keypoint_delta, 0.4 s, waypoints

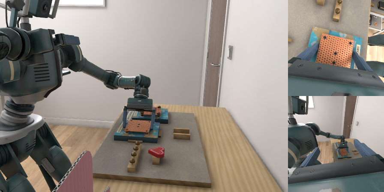R -230 41 664, 27 7 96, 94 -24 -24, 110. L -17 397 1015, -7 82 -57, -99 0 12, 110. Base. Camera 458, 1 25 97, 100 -2 0

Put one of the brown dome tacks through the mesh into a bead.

L498481499504500496504500503
